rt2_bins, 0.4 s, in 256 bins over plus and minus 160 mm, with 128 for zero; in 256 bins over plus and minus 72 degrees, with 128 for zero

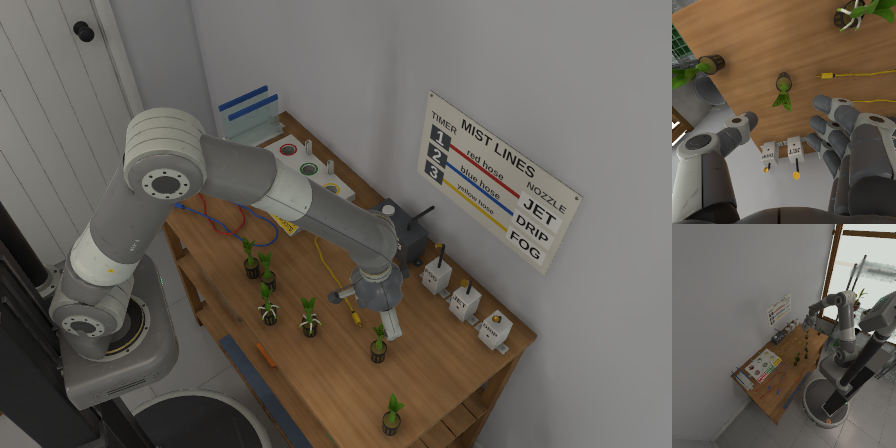R 581 -127 198, 14 -1 -99, 9 100 0, 71, tips 0 -48 176, 30 46 178, 0 46 178, -30 46 178. Camera 240 -673 1258, 25 59 -77, 92 -39 0

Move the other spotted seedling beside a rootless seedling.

0 128 129 116 128 128 128 135 128 128 128 128 128 128 128 128 128 128 128 128
